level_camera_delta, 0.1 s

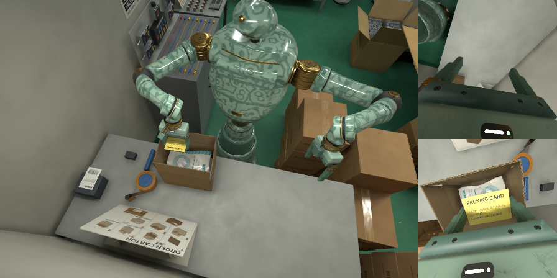R -157 823 430, -4 97 -24, -98 0 17, 89. L 400 790 313, -11 96 -25, 12 -23 -97, 104. Base. Camera 1148, -2 87 49, 100 2 0

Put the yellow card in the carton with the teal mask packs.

R539524493500499500496 L500500500 B500500500
